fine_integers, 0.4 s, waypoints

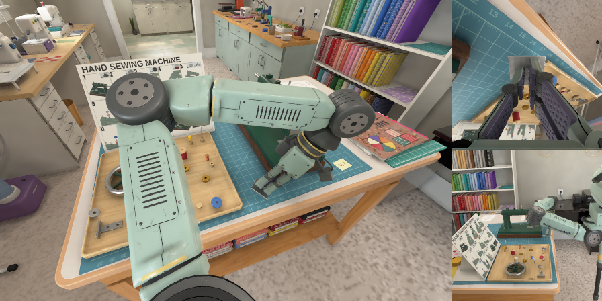R 490 -217 79, 15 42 -89, -70 68 21, 5. Base. Head -17 43. Camera 235 -25 481, 70 -22 -68, -30 -96 0
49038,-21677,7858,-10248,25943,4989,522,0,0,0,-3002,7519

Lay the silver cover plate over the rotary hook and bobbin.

51765,-32754,10209,-4287,28082,2160,0,2,0,0,-3002,7519
